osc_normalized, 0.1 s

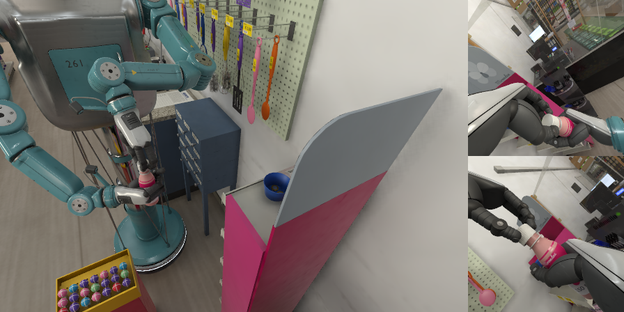R 472 95 69, -31 95 4, 95 30 7, 0, tips 40 47 118, 18 35 103, 5 30 81. L 485 43 155, 0 -1 -100, -95 -31 0, 22, tips 16 -26 124, 21 -62 125, 4 -64 126. Camera 981 17 581, -64 40 -66, 49 87 5

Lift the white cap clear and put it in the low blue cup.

[0.000, 0.000, 0.000, 0.000, 0.000, 0.000, 1.00, 0.000, 0.000, 0.000, 0.000, 0.000, 0.000, 0.000, 0.000, 0.000, -0.001, -0.001, 0.006, -0.004, 0.001, 0.080, 0.85, 0.000, 0.000, 0.000, 0.000, 0.000, 0.000, 0.000, 0.000, 0.000]
